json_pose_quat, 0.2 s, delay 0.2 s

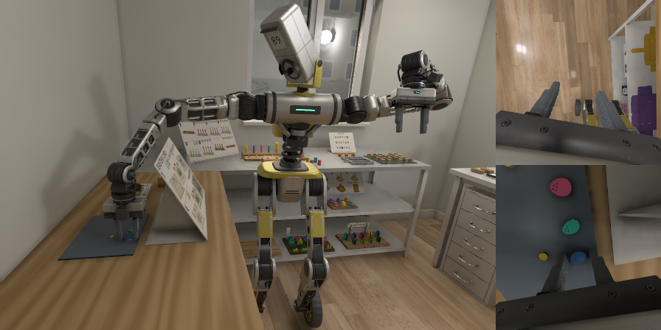R 354 -604 21, 0 0 -100, -12 99 0, 36. L 346 269 384, 34 -6 -94, -17 -98 0, 60. Base. Camera 1126 -290 495, -95 7 -29, 7 100 4
{"right": {"position": [0.354, -0.604, 0.021], "rotation": [0.002, -0.058, 0.998, 0.002], "gripper": 0.036}, "left": {"position": [0.346, 0.269, 0.384], "rotation": [0.016, 0.981, -0.085, 0.173], "gripper": 0.060}, "base": [0.000, 0.000, 0.000]}

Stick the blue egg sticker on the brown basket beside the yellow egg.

{"right": {"position": [0.353, -0.604, 0.021], "gripper": 0.019}}
